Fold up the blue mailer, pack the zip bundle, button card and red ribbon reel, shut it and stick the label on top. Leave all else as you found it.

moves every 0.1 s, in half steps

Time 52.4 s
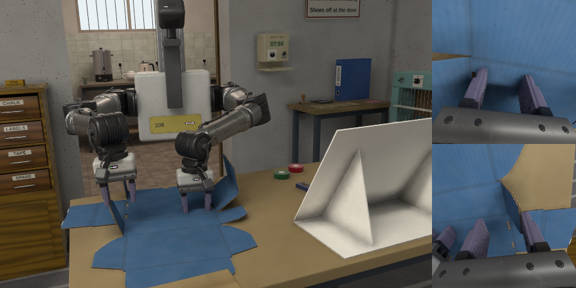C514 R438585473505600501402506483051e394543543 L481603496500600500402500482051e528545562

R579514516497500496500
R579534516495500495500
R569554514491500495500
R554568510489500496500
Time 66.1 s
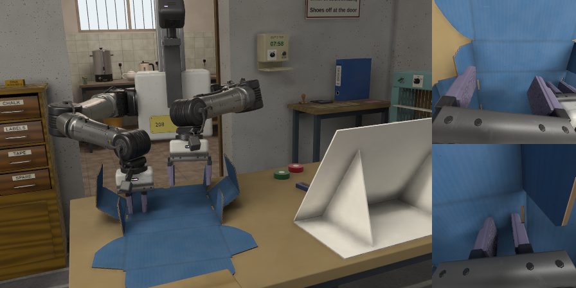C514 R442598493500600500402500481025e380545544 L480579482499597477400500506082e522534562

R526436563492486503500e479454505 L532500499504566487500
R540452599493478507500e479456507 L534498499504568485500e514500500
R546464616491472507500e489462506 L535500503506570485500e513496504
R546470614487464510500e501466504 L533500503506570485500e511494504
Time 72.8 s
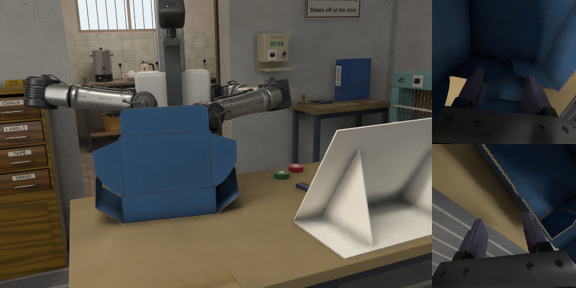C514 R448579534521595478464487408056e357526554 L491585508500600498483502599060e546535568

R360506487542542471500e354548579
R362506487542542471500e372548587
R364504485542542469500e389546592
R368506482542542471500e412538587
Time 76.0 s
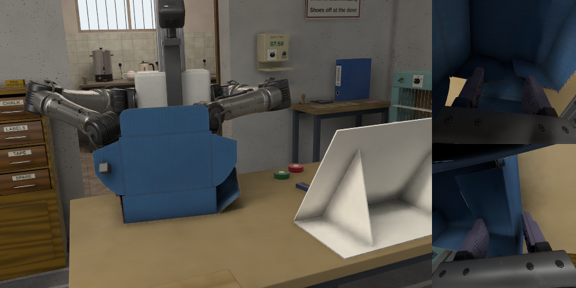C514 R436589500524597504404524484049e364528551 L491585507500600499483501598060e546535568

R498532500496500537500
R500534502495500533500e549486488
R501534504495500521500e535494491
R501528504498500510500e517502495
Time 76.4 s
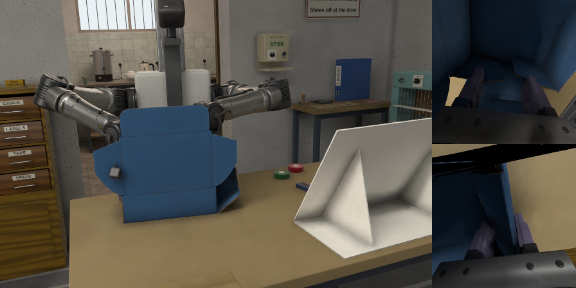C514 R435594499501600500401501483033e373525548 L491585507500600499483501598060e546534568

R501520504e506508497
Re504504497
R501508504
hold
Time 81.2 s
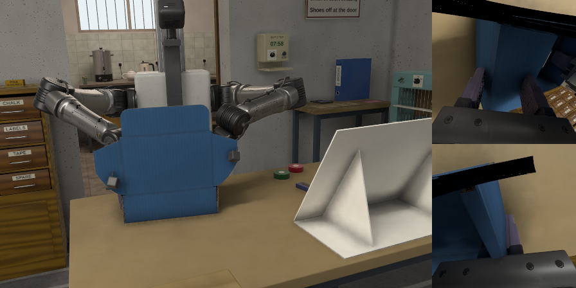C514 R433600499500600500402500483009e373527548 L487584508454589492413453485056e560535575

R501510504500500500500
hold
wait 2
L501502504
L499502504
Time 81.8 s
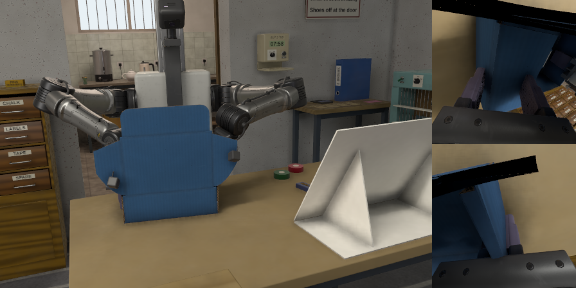C514 R433600499500600500402500483009e373527548 L487584509454588492413453485056e561535575

hold
hold
hold
L503508504503502493476
L505514505503502483500e483480493
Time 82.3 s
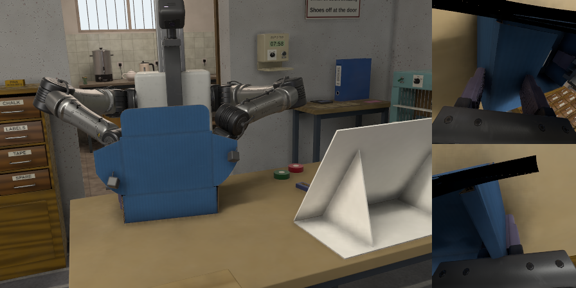C514 R433600499500600500402500483009e373527548 L487585509457590493411456485056e560534575

L509518505504500473500
L511522504505498467500
L509526503506500463500
L505530503506500463500
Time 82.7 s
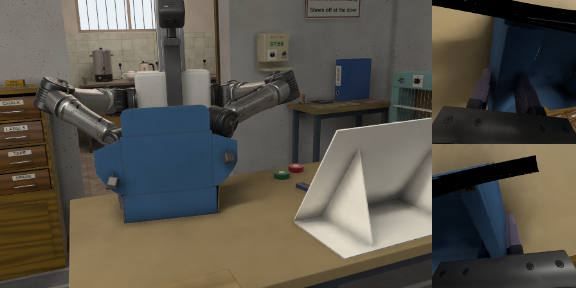C514 R433600499500600500402500483009e373527548 L489589509480598496403480483034e553529572

L502534502507500465500
L500536502505500469500
L500532502505500479500
L501528504502500488500
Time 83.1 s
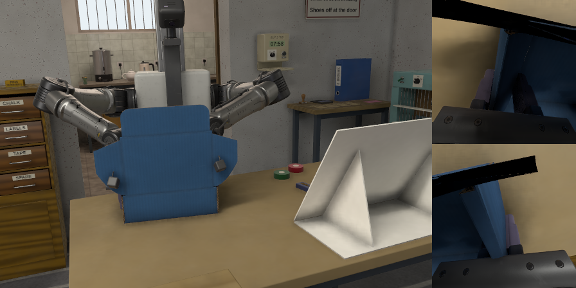C514 R433600499500600500402500483009e373527548 L489596509499600500401499483032e544528568

L503518504
hold
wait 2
L505504503500500500475
L509504503e502494502
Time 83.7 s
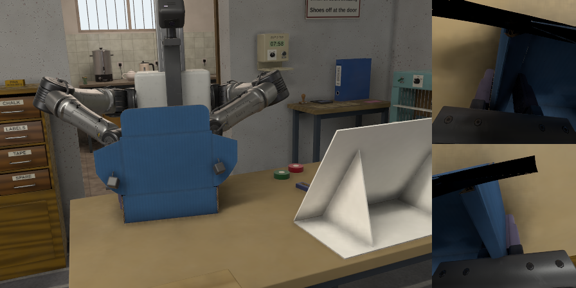C514 R433600499500600500402500483009e373527548 L489597509500600500401500483033e543529568

L513506504
L517506505
L517506505
L513506504
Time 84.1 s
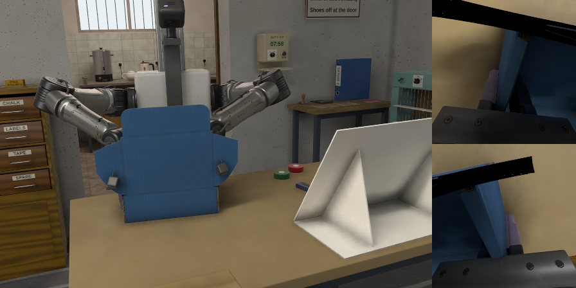C514 R433600499500600500402500483009e373527548 L491598510500600500402500483017e544528568

L507508503
L502514502
L502524502
L502534502
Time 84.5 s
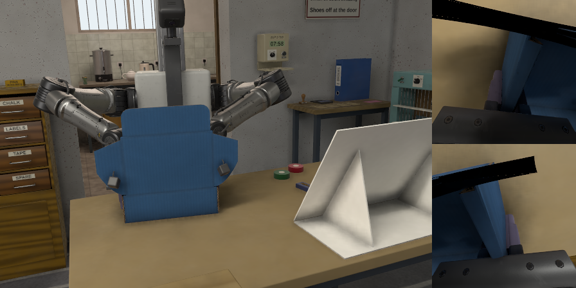C514 R433600499500600500402500483009e373527548 L492598510500600500401500483010e544529568

L500540502
L498544502
L499544504
hold
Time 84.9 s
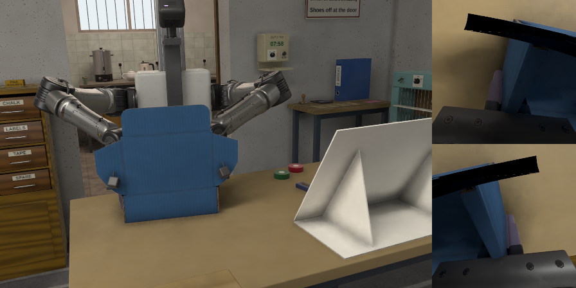C514 R433600499500600500402500483009e373527548 L492600509501600500402501483010e544530568

hold
R498506502 L499520504
R501500504 L501504504
R511498504 L511500508
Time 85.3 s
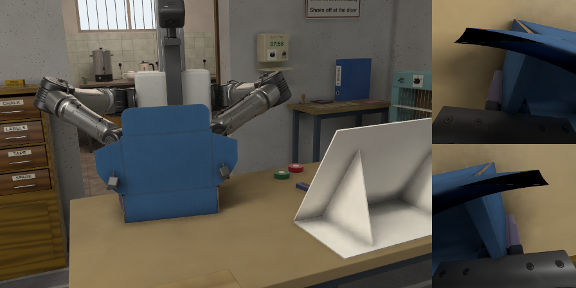C514 R433600499500600500402500483009e373527548 L492600510501600500401501483010e544530568

R525498506500498500500 L524500512e522488511
R548500507500496500500 L547500517500496500500
R566500510500496500500 L564500520500494500500
R575500513500494500500 L573500525500494500500
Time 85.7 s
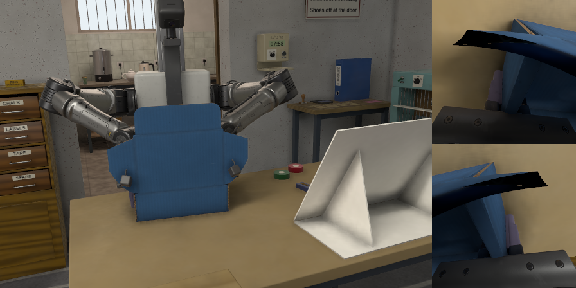C514 R442599501500600500402500480009e379528546 L501600513500600500402500480009e552528572

R575500513500494500500e559500491 L573500525500494500500
R575500511500494500500e564500492 L571500525500494500500
R571500511500494500500e558502495 L566500522500494500500
R556500509e544504497 L553500518
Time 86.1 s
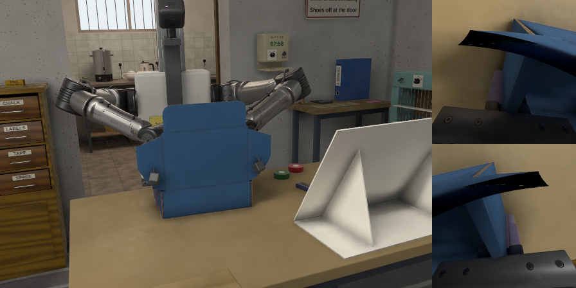C514 R458599504500600500403500476009e391528545 L516600518500600500403500476009e564527579

R537502506500498500500e530502499 L536500513500498500500
R516502501 L515502506
hold
hold
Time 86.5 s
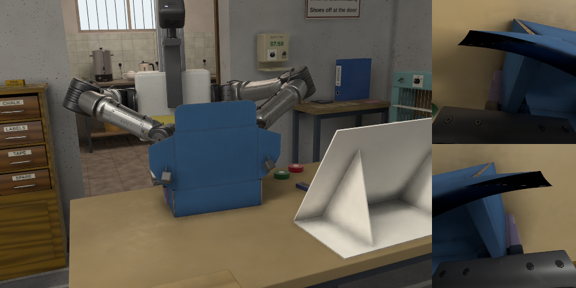C514 R463599505500600500403500474009e396528545 L521600520500600500403500474009e568527582

hold
R500500500500500500533 L500500500500500500533
hold
R500498500
hold
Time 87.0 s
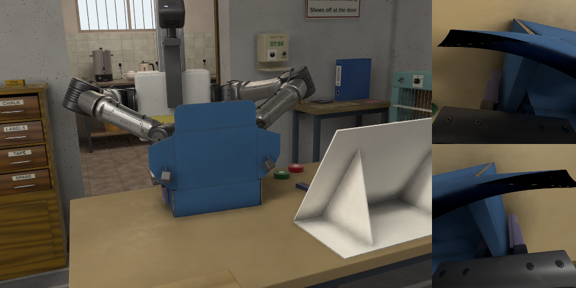C514 R463599504500600500403500474021e396528545 L520599520500600500403500474022e568527582

hold
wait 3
L500502500
R500500500
R500498500 L500500500
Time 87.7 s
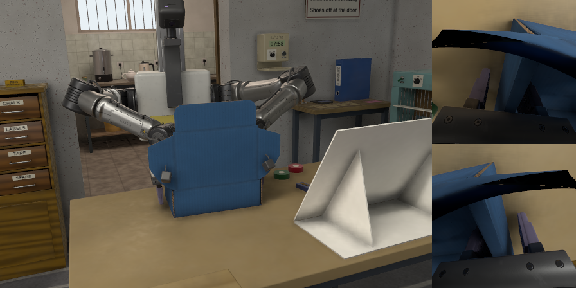C514 R463599504500600500403500474042e396528545 L520599520500600500403500475042e568527582

R500496500 L500498500
R500490500 L500490500
R500458500 L500462500
R496422503 L502430502e502462512
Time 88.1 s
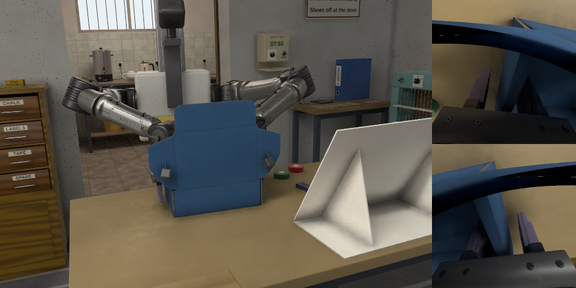C514 R463595505500600500403500474042e395526545 L520596520500600500403500474042e568526582

R481400509 L511406506e508446523
R465404520 L520400513
R458432527 L527424520
R462462526 L532456521
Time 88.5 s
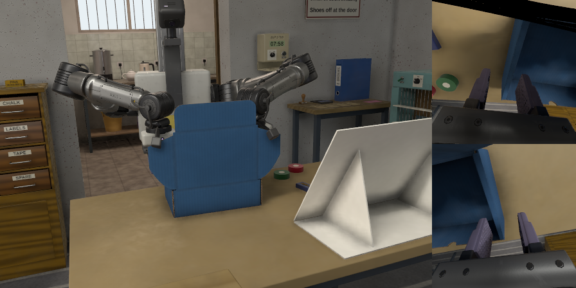C514 R457576508500600500403500474042e387516548 L524577522500600500403500475042e571516588

R476484516 L523482515
hold
hold
hold
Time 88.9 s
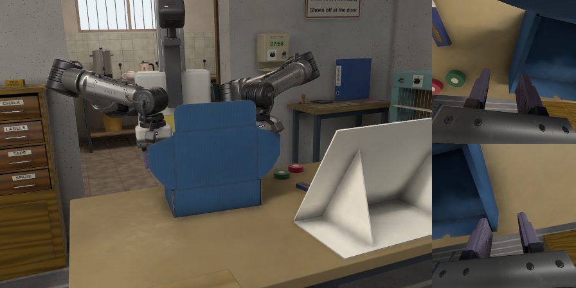C514 R454574510500600500403500474042e383514549 L527575524500600500403500475042e574515591

hold
hold
hold
L502500498
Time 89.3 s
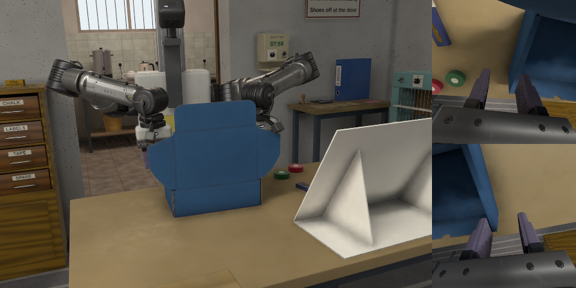C514 R454574510500600500403500474042e383514549 L527575524500600500403500474042e574515591

hold
hold
hold
B500502505
B499508519
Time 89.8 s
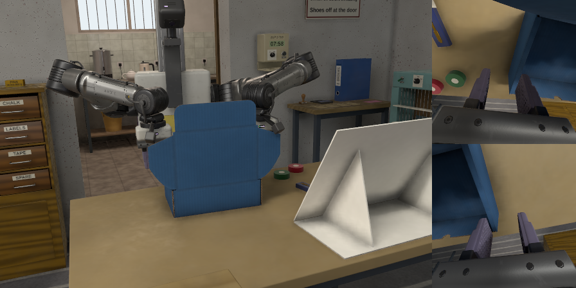C514 R454574510500600500403500474042e384514549 L528575524500600500403500474042e574515591

B497515536
B497519546
B498517542
R500500500 B499511527
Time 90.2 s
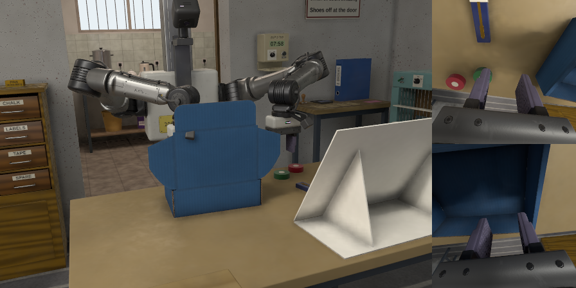C514 R479575514500600500407500463042e403514544 L550575537500600500407500463042e587515608

hold
hold
hold
hold
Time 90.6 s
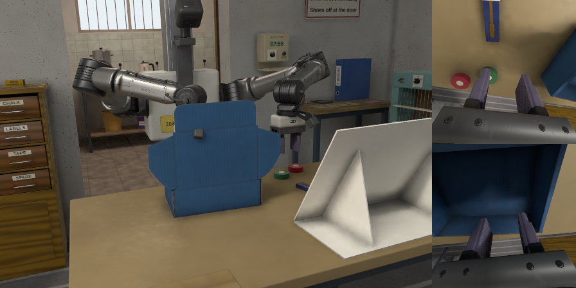C514 R480574514500600500408500462042e406514543 L551575538500600500408500462042e589515610

hold
hold
hold
hold
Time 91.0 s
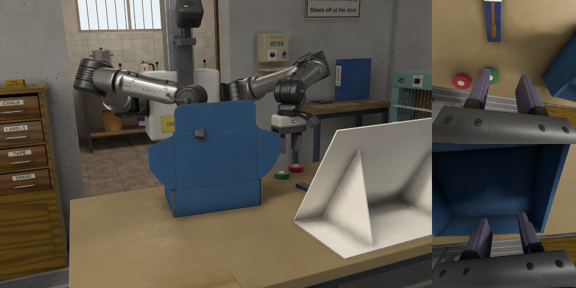C514 R481574514500600500408500462042e406514543 L552575538500600500408500462042e589515610

hold
hold
R487494496500488498500 L517502505500516500540
R470486490499474496500 L538506510500536500500
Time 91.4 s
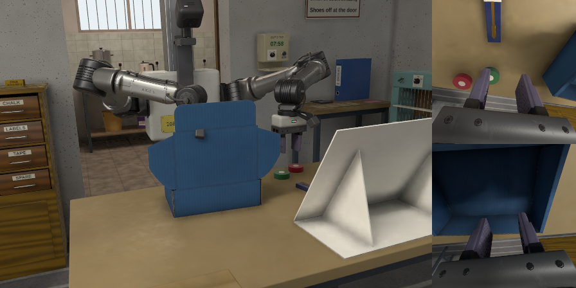C514 R480574514500600500409500459042e405514543 L553575538500600500406500466042e590516611

R447476486497458494500 L566514518500564500500
R432468482497442494500 L589518525500586500500e542526546
R422464480497434492500 L602520529500596500500e543528552
R422464478496430490500 L606518528500600500500e539528553
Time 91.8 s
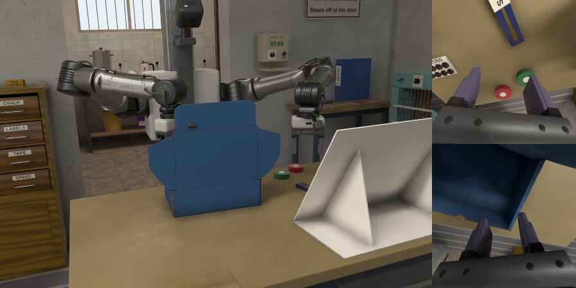C514 R467568510506600499431503427042e390515545 L570578543500600500402500521073e598521620

R419462474496428490500 L606518528500602498500e534528549
R418458468497428492500 L602520529500600498500e529526546
R424458455497430492500 L591524526500590500500
R433458444497432492500e475508506 L580532522500576500500
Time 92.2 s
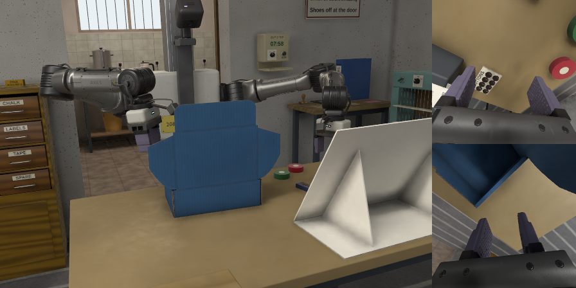C514 R450559503512599501477504403042e376518548 L592582549500600500440500580082e604527630

R442458428497436492500e502502498 L559546515500556498500
R449456419497442494500 L538558508500538498500
R461466431497454496500 L519556503500520500500
R474478451497468496500 L506540501
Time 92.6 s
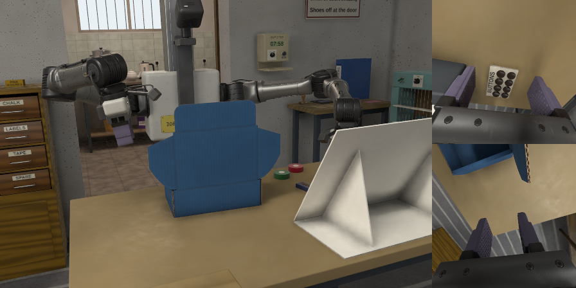C514 R439550487516599506518503402042e379518546 L601593552500600500466500594082e606533632

R490490475498484498500 L500522502
hold
R502500500
R500500500500500500500 L500498498
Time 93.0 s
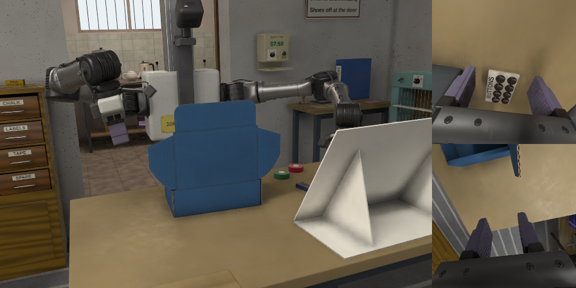C514 R437549484516598506525502403042e381519546 L601596552500600500467500594082e606534632

hold
L500502500500502500469
L500522502
L500542502
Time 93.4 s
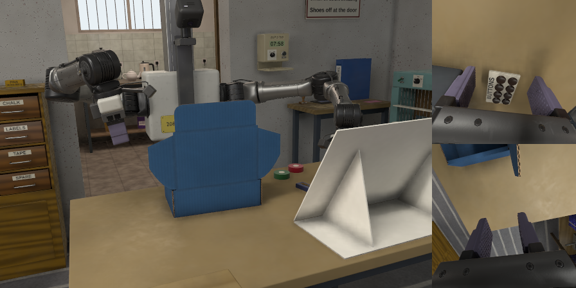C514 R437549484516598506525502403042e381519546 L601598552500600500467500595082e606535632

L500538502
L500522500
L500508500
hold
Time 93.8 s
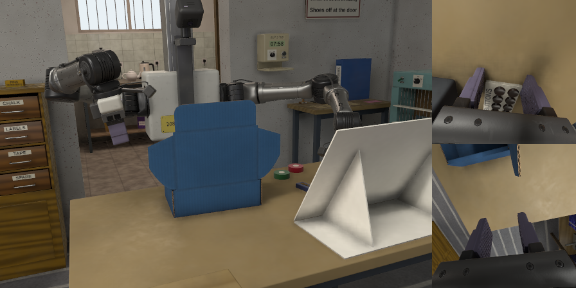C514 R437549484516598506525502403042e381519546 L601603552500600500467500595055e606538631

hold
hold
L500500500500500500496
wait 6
L500484498
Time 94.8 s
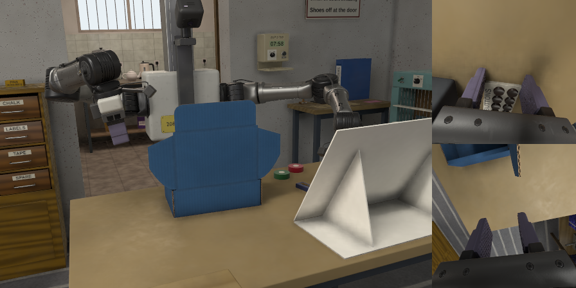C514 R437549484516598506525502403042e381519546 L601603552500600500467500595054e606538631

L496464499e498478502
L483440493
L461428486
L421438472500502500500
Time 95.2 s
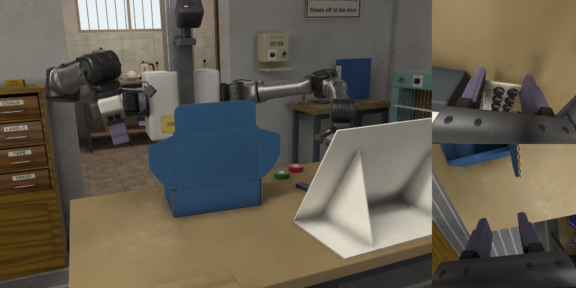C514 R437549484516598506525502403042e381519546 L595590550500600500467500594054e605532631

L386454459500504500500e469468444
L365466450500506500500e459468430
L356466446500504500500e450472423
L354468448500504500500e440478416
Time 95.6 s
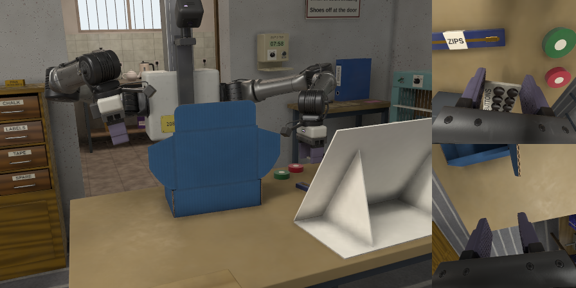C514 R437549484516598506525502403042e381518546 L566583539501600500470500596054e597526617

L354468448500506500500e430474416
L354468448500506502500e423474419
L354470448500504502500e412478419
L353478452e407486421
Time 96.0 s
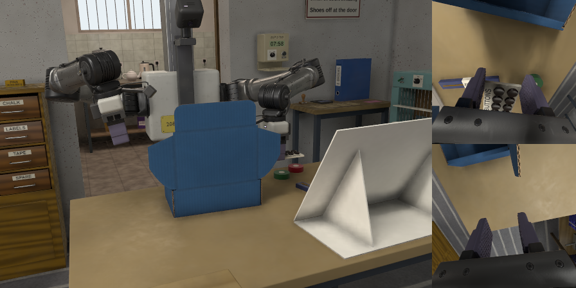C514 R437549484516598506525502403042e381519546 L535576528500600500474500596054e581521599

L350486459500502500500e399492425
L347496463e395496433
L349504467e389504438
L370518472e399514449
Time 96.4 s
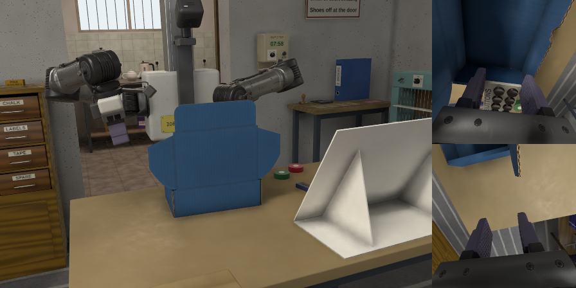C514 R437549484516598506525502403042e381519546 L503576520500600501474499597054e558520584

L397540478e417524460
L441574487e454540475
L479600495e483554482
L500602500e500558490
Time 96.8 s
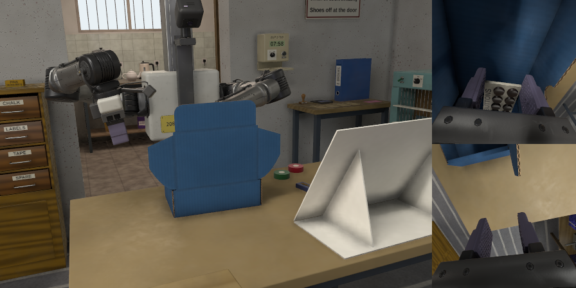C514 R437549484516598506525502403042e381519546 L492592518500600501474499597054e546528577

L504584501e499544492
L502552500
L500526500
hold
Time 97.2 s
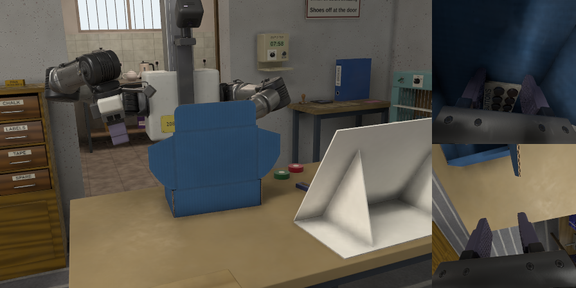C514 R437549484516598506525502403042e381519546 L492602518500600500474500597054e546535576

L502504500
L502500500
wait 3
L500500500500500500527
hold
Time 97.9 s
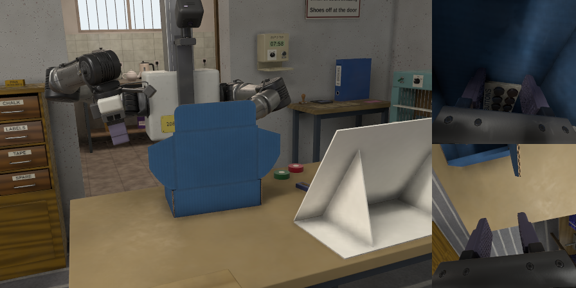C514 R437549484516598506525502403042e381519546 L493602518500600500474500597054e546535576

L500498500
hold
hold
hold
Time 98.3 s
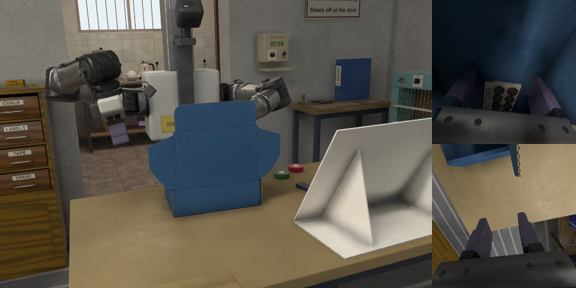C514 R437549484516598506525502403042e381519546 L493602518500600500474500597082e546535576

hold
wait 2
L500498500
L500496500
L500496500
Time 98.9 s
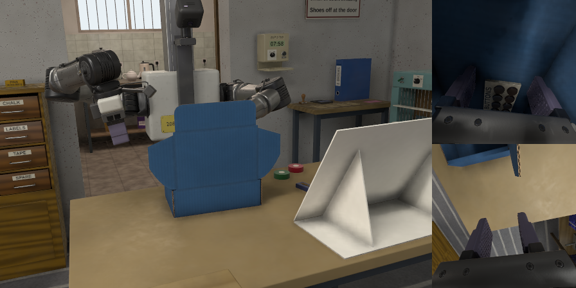C514 R437549484516598506525502403042e381519546 L493602518500600500474500597081e546535576

L500482500
L500456500
L500426500
L500400498e500444510
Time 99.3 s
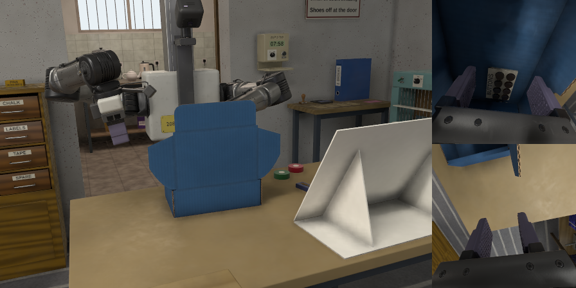C514 R437549484516598506525502403042e381519546 L493590518500600500474500597081e547531577

L517398503e513442516
L542414512e536450525
L580448522e566466534
L618476530e594482546
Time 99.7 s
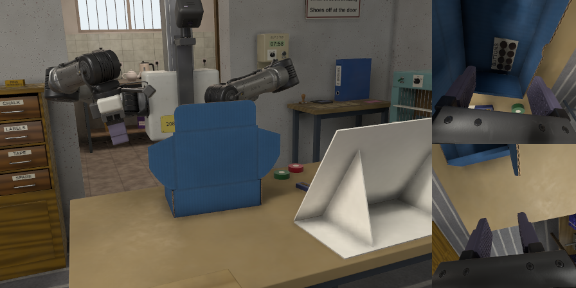C514 R437549484516598506525502403042e381519546 L504575521500600500474500597081e554520582

L639496537e610496558
L640500541e607500566
L630504555e602502573
L615510573e600502584
